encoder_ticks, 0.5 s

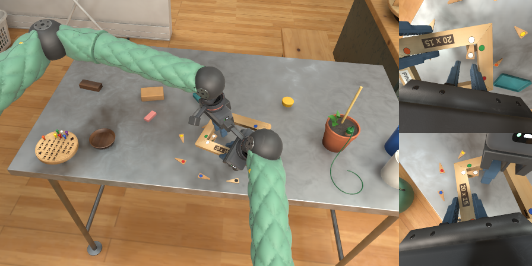R joints 74 26 -65 89 -85 74 -64, 853 67 108, -1 62 -79, 85 42 31, 30. L joints 99 39 -97 95 88 -77 58, 884 145 112, 22 -8 -97, -2 100 -9, 24. Torso joints 584. Camera 461 -371 867, 36 54 -76, 85 -53 2
2886,2345,1307,3063,1079,2891,1318,30,3169,2488,949,3124,3050,1173,2711,24,584

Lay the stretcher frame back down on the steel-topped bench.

2886,2345,1308,3063,1079,2891,1317,1,3169,2489,950,3125,3050,1173,2711,24,584
